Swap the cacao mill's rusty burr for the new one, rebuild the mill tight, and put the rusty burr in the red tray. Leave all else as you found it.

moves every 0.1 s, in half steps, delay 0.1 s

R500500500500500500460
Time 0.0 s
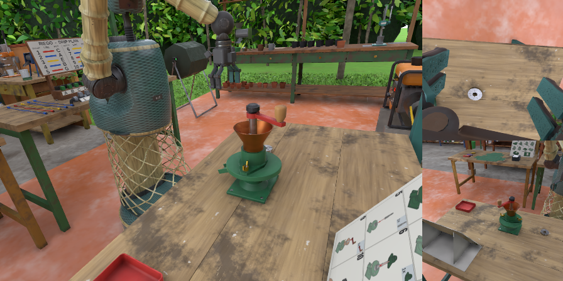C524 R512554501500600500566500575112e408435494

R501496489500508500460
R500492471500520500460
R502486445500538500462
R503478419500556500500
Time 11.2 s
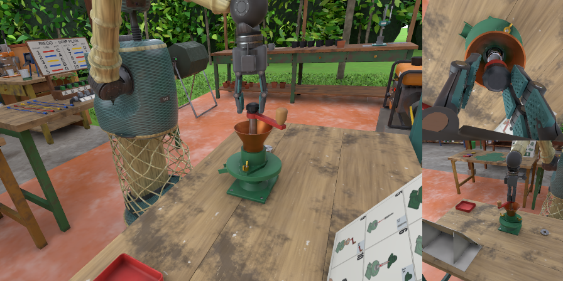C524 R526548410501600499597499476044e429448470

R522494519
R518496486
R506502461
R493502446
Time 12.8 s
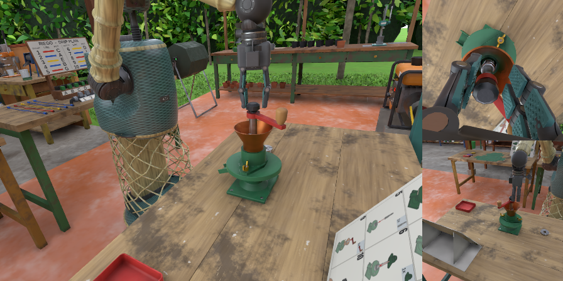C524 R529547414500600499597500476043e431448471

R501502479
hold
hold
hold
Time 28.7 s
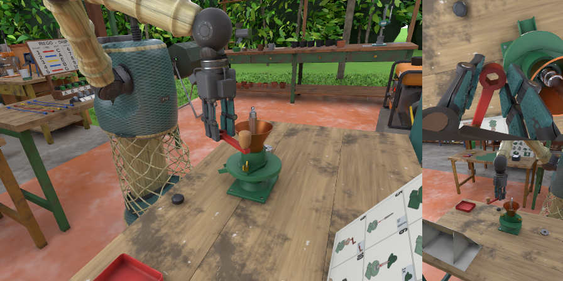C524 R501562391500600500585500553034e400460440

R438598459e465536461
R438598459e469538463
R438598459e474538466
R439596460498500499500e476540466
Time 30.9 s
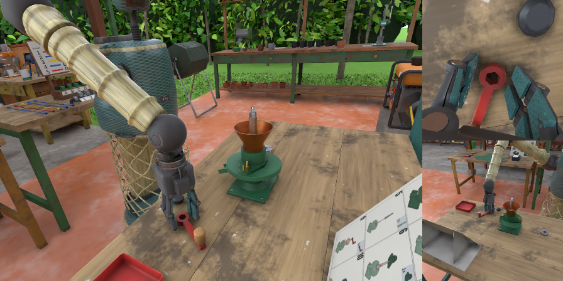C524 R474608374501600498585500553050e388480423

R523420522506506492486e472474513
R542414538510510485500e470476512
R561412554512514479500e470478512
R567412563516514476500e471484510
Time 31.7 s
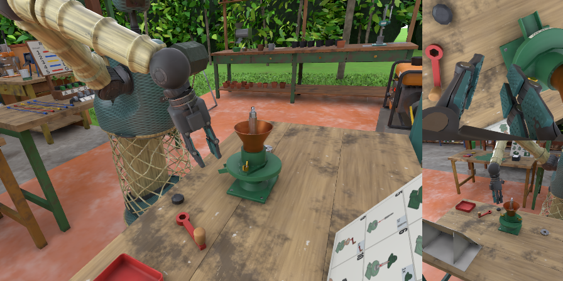C524 R495572392527596510588471537036e377470429

R557430552509512476500
R544448539507508481500
R527468526506506487500
R515486511
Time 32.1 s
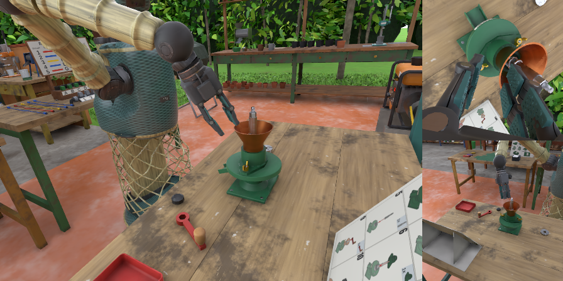C524 R507556402544589513585454527036e374466432

R505496503
hold
hold
R505512503
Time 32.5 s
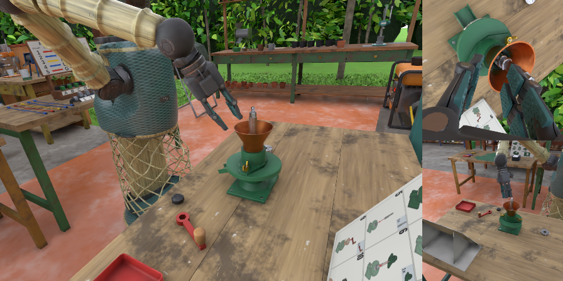C524 R509555404546587514584452525036e374466432

R512526503
R518536504e517516488
R520538505
R518532504
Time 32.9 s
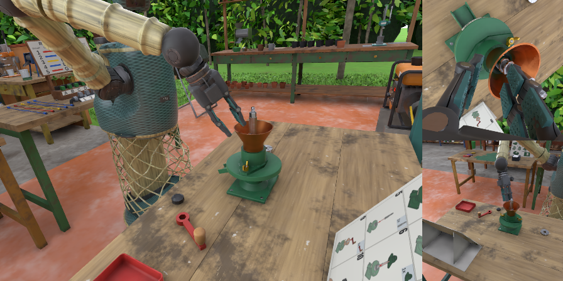C524 R512561405546587514584452525036e376468430

R513522506
R506510505
hold
R500500500
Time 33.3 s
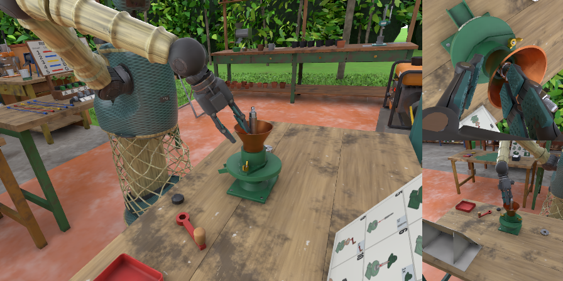C524 R514565405546587514584452525036e380469429

R500500500501500498464
hold
hold
hold
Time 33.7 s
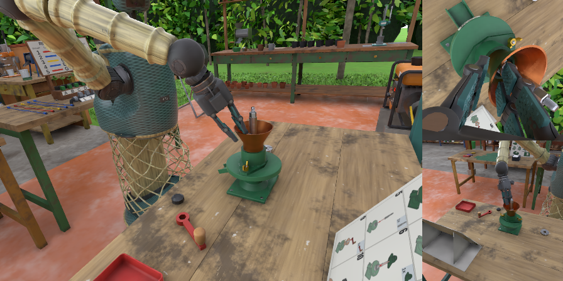C524 R514565405547587514583451525010e379470429

hold
hold
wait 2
R502480501
R502458501
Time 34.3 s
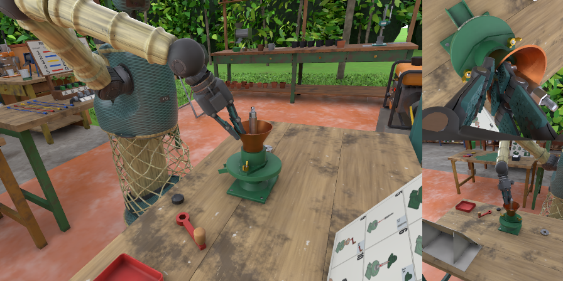C524 R514565405547587514583451525008e379470429

R499430502
R498412504
R499404502e485472522
R500406500e486476520
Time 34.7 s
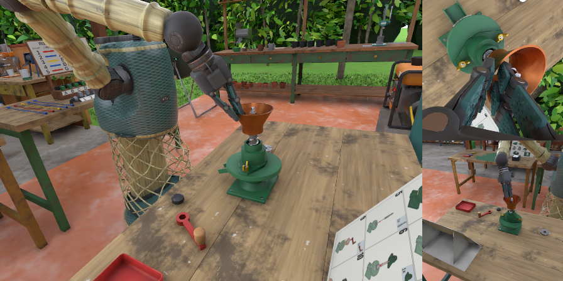C524 R514546405547587514584451525008e377463434

R502410501e489478519
R503414504e494480517
R512434512498498499500e504484515
R523462522498496499500e517488510
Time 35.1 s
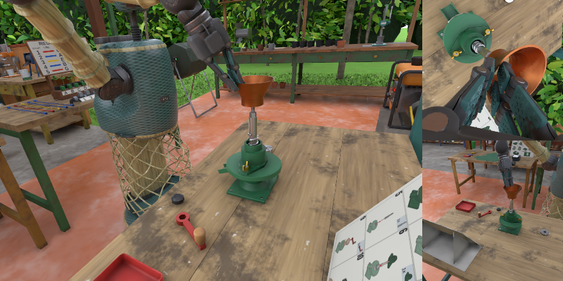C524 R514530405547587514583451525008e375460437

R538498536500494500500e531496504
R553526547500490500500e546504497
R562554556500488500500e558514495
R566572561501488498500e564520491
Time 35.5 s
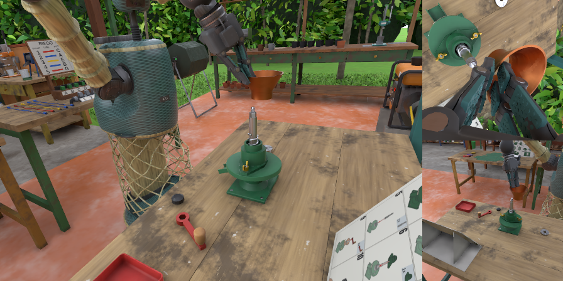C524 R524531414545588516582452530008e382458438

R568584561501488498500e567524490
R565588560501488498500e570528489
R563590559501488498500e571532492
R563588559501488498500e572536492
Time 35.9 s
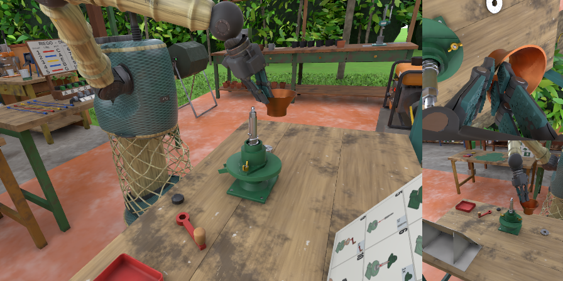C524 R538550427543588521579452538008e398463437

R562588561501490498500e574540493
R563588559501490498500
R563588559501488498500
R563588559501488498500
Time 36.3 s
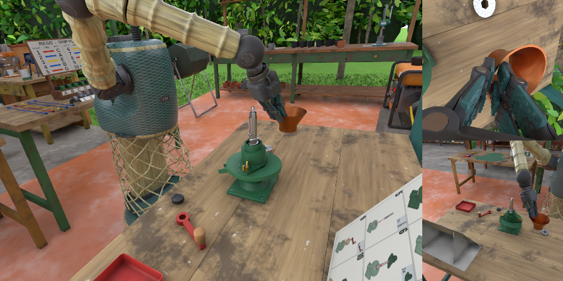C524 R552570440542587525576452544008e415472436

R560588555499490497500
R556582554499490497500e572554503
R545568541501492498500
R527558526501494498500
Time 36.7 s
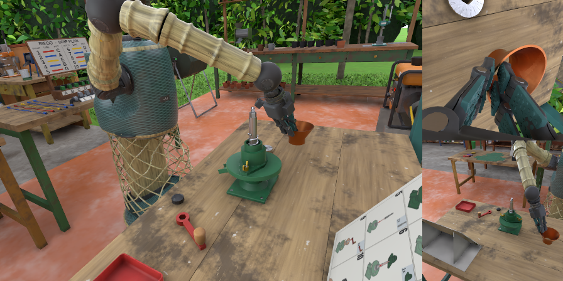C524 R565589452539587528571452550008e433483437

R514544513
R505532507
R501518503500500500500
hold
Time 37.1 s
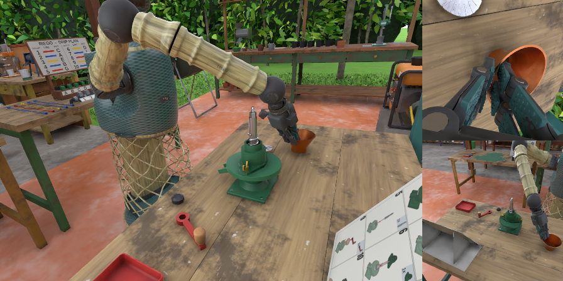C524 R568598455539587529570451552008e440489437

hold
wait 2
R500500500500500500522
hold
hold
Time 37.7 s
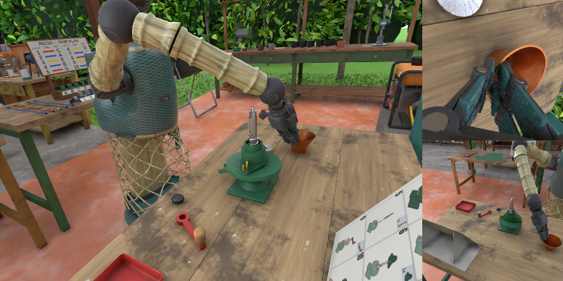C524 R568598455539587529570451552008e440490437

hold
hold
hold
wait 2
R493484497
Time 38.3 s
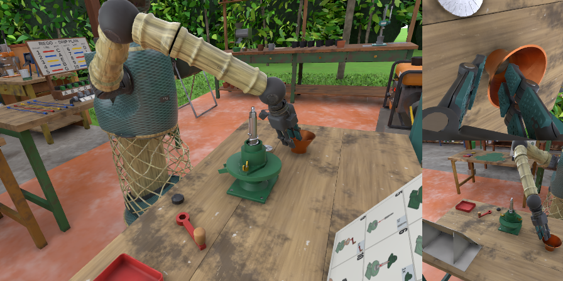C524 R568598455539587529570451552030e440490437

R484466488
R471448477496510503500
R462440468494522508510
R451438459491542518500e480402559
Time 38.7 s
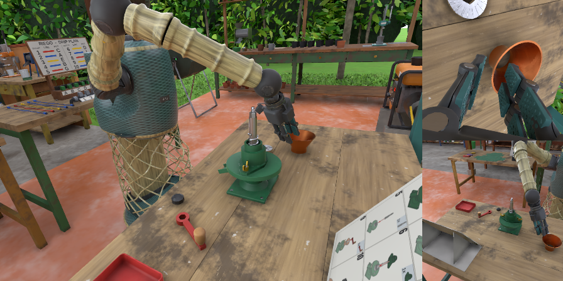C524 R563590451540588526574453548030e436484438

R442446446489562528500
R433450437490574535500
R425454429494584539500
R425468429499584539500e537448595
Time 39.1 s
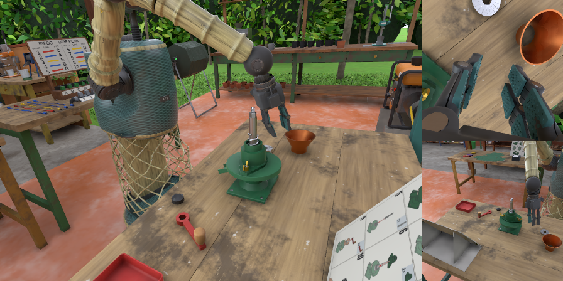C524 R550578439527596504596473509040e434461456

R431484436504578537500e537480562
R446494450506562529500e532498535
R465500468506542520500
R479502483503524512500
